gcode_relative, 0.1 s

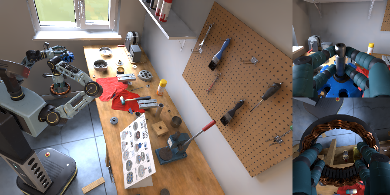R 313 -62 280, 0 0 -100, 82 57 0, 60, tips 17 -41 138, 19 35 138, -19 34 139, -19 -40 138. L 545 63 405, 82 -57 0, -57 -82 0, 8, tips 18 11 130, 19 -13 131, -19 -14 131, -19 12 130. Base. Camera -381 -807 1281, 68 13 -72, 37 -91 19

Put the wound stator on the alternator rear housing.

T1 G91 G1 X0.0 Y0.0 Z0.0 A0.0 B0.0 C0.0 S111.7
T2 G91 G1 X0.0 Y0.0 Z0.0 A0.0 B0.0 C0.0 S0.0
M100 (base) 3.9 3.0 0.1
